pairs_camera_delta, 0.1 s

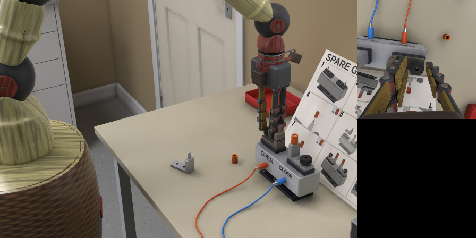R 229 17 1502, 5 88 47, -60 -35 72, 34. Base. Camera 871, -5 -88 -47

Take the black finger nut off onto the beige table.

position x=+0 y=+0 z=+0 rotation rx=-0.1 ry=-0.5 rz=-0.2 grip=-19 | base forward=+0 left=+0 turn_left=+0.0
